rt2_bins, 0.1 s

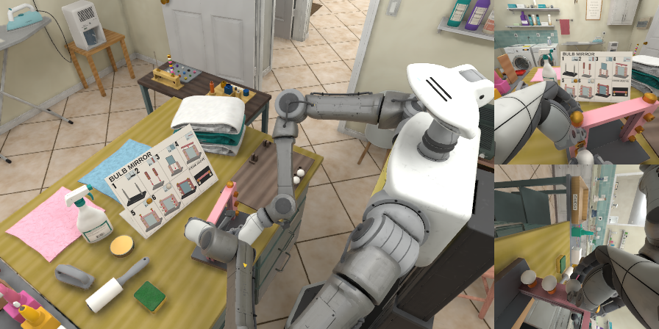R 500 224 180, 81 10 -58, -12 99 0, 23, tips 15 31 134, 26 69 135, 8 71 135, -11 46 60. L 565 231 210, 9 -54 -84, -99 -15 0, 24, tips 15 -29 133, 26 -68 135, 6 -69 135, -11 -47 60. Base. Camera 157 669 1120, 35 -60 -72, -87 -50 -1

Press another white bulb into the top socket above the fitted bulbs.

0 129 128 128 128 128 128 235 128 126 130 128 129 129 128 129 129 128 128 128 128 128 128 128 128 128 234 128 128 128 128 128 128 128 128 128 128 128 128 128 128 128
